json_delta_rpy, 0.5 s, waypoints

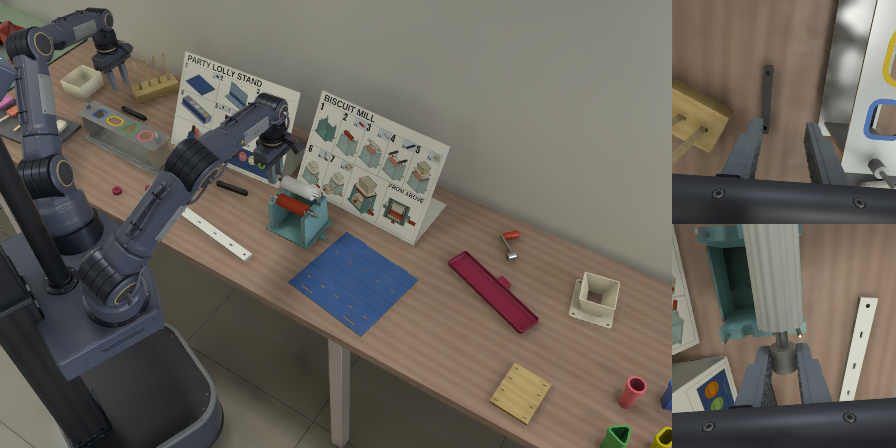R 566 -110 195, -4 -2 -100, -93 -35 4, 20. L 424 590 152, 2 -8 -100, -94 -35 1, 36. Base. Camera -68 -1255 1468, 39 53 -75, 80 -60 -1

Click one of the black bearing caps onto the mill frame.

{"right": {"position": {"x": 30.2, "y": 39.3, "z": -49.6}, "rotation": {"roll": -0.1, "pitch": -0.3, "yaw": 0.0}, "grip": 0.00}, "left": {"position": {"x": 18.7, "y": 15.3, "z": -86.4}, "rotation": {"roll": 4.6, "pitch": 1.1, "yaw": -0.3}}, "base": {"forward": -0.1, "left": 0.1, "turn_left": 0.0}}
